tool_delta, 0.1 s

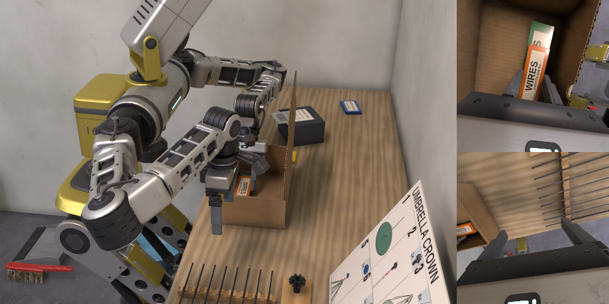R -17 716 1012, 0 100 0, -20 0 -98, 110. L 32 827 1292, -6 94 -33, -99 0 16, 39. Base. Camera 858, 0 49 87, 100 1 0

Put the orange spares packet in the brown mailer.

R500500500 L500500501500500500515 B500500500
